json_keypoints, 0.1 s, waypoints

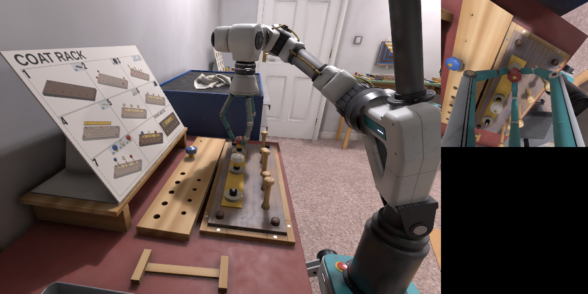R 506 -84 71, 0 1 -100, -100 7 0, 29, tips 0 -21 199, 18 11 199, -17 11 199. Base. Camera 485 605 362, 11 -90 -42, -99 -13 3
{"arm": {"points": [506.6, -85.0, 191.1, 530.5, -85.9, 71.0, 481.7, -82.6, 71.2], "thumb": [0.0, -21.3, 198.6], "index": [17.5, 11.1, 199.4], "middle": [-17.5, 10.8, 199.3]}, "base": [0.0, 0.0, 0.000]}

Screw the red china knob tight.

{"arm": {"points": [507.6, -85.0, 192.4, 521.0, -95.7, 72.4, 493.3, -74.6, 72.5], "thumb": [0.0, -5.4, 194.1], "index": [-4.5, -3.7, 190.4], "middle": [5.3, -4.4, 189.4]}, "base": [0.1, -0.7, 0.000]}
